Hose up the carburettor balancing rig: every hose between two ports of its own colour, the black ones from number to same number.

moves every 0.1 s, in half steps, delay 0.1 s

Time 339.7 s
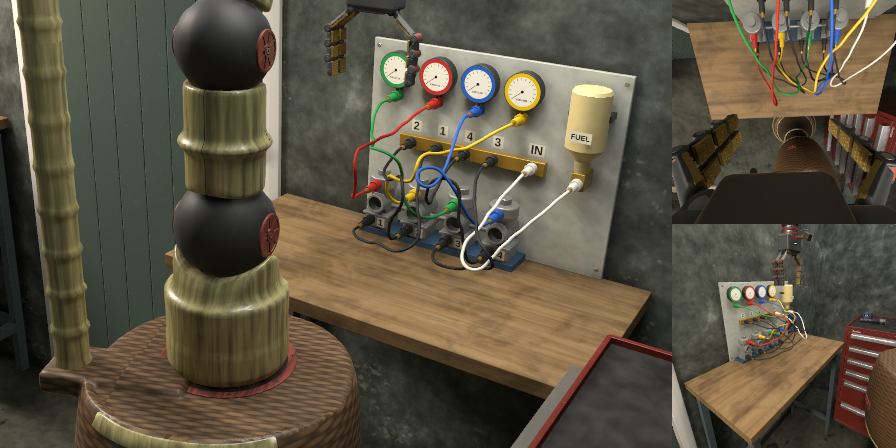C523 R521589618500600501584500446132e482502521

done
